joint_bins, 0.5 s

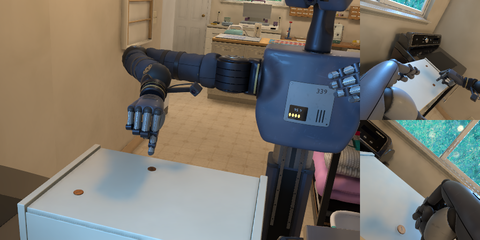R joints 93 101 -90 136 50 -33 46, 475 -338 46, 50 11 -86, 84 17 52, 0, tips 21 45 81, 18 48 125, 6 43 74, -10 40 66, -22 39 60. L joints 65 25 -16 117 -89 86 -107, 413 27 244, -38 -80 -46, -90 44 -3, 96, tips 15 12 123, 21 -106 124, 4 -106 125, -13 -107 122, -28 -104 102. Torso joints 745. Camera 1163 -105 376, -91 -23 -33, -27 96 7

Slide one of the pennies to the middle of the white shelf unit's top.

121 129 109 129 90 142 152 0 128 128 128 128 128 128 128 128 128 128 128 128 128 128 128 128 128 128 128 128 128 128 255 128 128 128 128 128 128 128 128 128 128 128 128 128 128 128 128
